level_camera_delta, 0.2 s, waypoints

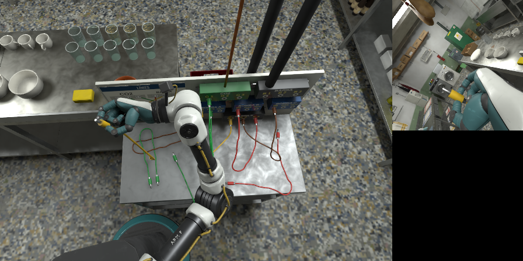R -239 558 217, -71 2 -70, -69 12 71, 2, tips 18 35 104, 19 59 108, 7 46 62, -10 43 55, -22 42 51. Base. Camera 2003, -1 93 36, 100 1 0

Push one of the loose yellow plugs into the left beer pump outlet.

R500500500500500500498t501508496i502491495m500500500r500501500l500500500 B500500500
